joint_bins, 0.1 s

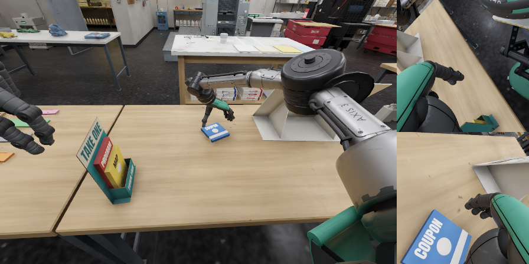R joints 103 30 -122 62 77 -87 114, 603 -335 67, -8 -1 -100, 14 -99 -1, 96, tips 15 -17 120, 21 111 121, 4 111 123, -13 112 119, -28 109 99. L joints 82 49 -39 108 123 -107 -41, 353 155 342, 4 4 -100, 37 93 5, 96, tips 16 13 123, 23 -104 125, 6 -106 125, -10 -40 66, -22 -39 60. Torso joints 288. Base. Camera 117 -33 491, 69 -31 -66, -38 -92 3

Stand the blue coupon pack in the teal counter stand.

128 127 128 127 128 128 128 255 128 128 128 128 128 128 128 128 128 128 128 128 128 128 128 128 128 128 128 128 128 128 254 128 128 128 128 128 128 128 128 128 128 128 128 128 128 128 128 128 128 128
